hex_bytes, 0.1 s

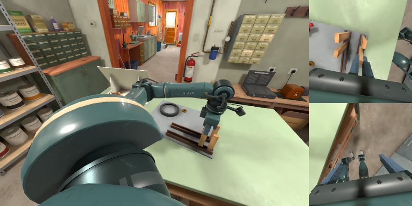R 389 310 -80, 0 100 0, 46 0 -89, 110. L 235 397 341, 0 100 0, -50 0 -87, 11. Base. Head 63 35. Camera 1389, 0 58 81, 100 0 0

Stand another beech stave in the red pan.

80080080080080080000075F7F978B8018027E4FEE800800800800800
